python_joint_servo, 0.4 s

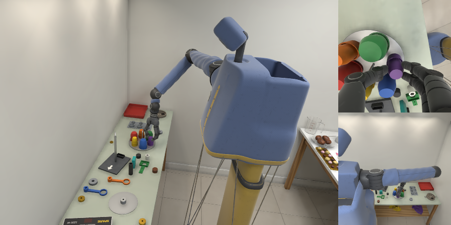R joints 77 80 -120 113 -41 -8 -32, 482 -508 857, 6 21 -98, -84 54 6, 30, tips 0 -26 176, 15 26 177, -15 28 177. Torso joints 922. Base. Camera 407 1218 1979, -3 -89 -46, -100 -1 8
arm.servo_j([1.337, 1.389, -2.090, 1.966, -0.719, -0.146, -0.555])
arm.gripper.move(0.030)
arm.move_thumb(0.000, -0.026, 0.176)
arm.move_index(0.015, 0.026, 0.177)
arm.move_middle(-0.015, 0.028, 0.177)
torso.move(0.922)
base.move(0.000, 0.000, 0.000)

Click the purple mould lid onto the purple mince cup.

arm.servo_j([1.337, 1.391, -2.089, 1.970, -0.722, -0.150, -0.555])
arm.gripper.move(0.015)
arm.move_thumb(0.000, -0.003, 0.166)
arm.move_index(0.015, 0.007, 0.171)
arm.move_middle(-0.015, 0.008, 0.171)
